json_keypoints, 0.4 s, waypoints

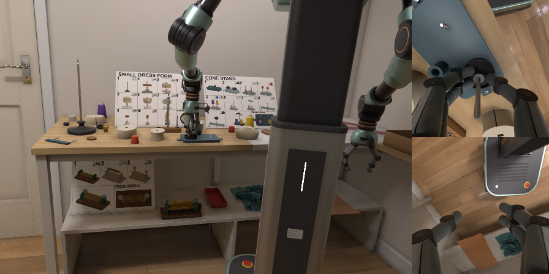R 111 -246 767, 0 0 -100, 0 100 0, 59, tips 0 -39 145, 12 38 146, -12 38 146. L 262 422 799, 0 0 -100, -97 23 0, 18, tips 0 18 146, 12 -17 146, -12 -17 146. Base. Camera -1032 174 1151, 95 13 -27, 15 -99 6
{"right": {"points": [111.5, -245.7, 887.0, 111.4, -285.3, 767.0, 111.4, -206.0, 767.0], "thumb": [0.0, -38.9, 145.4], "index": [11.5, 37.6, 146.4], "middle": [-11.5, 37.6, 146.4]}, "left": {"points": [261.7, 421.1, 918.9, 243.5, 425.9, 798.9, 280.7, 417.1, 799.0], "thumb": [0.0, 18.3, 145.7], "index": [11.5, -17.1, 146.1], "middle": [-11.5, -17.1, 146.4]}, "base": [0.0, 0.0, 0.000]}

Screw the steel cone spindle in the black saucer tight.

{"right": {"points": [111.7, -245.3, 887.2, 111.5, -285.0, 767.1, 111.5, -205.2, 767.2], "thumb": [0.0, -39.2, 145.5], "index": [11.5, 37.9, 146.4], "middle": [-11.5, 37.9, 146.4]}, "left": {"points": [263.1, 419.6, 918.7, 247.8, 408.2, 798.7, 278.3, 431.9, 798.7], "thumb": [0.0, 18.2, 145.7], "index": [11.5, -15.9, 146.1], "middle": [-11.5, -16.3, 146.3]}, "base": [0.2, 0.1, 0.000]}
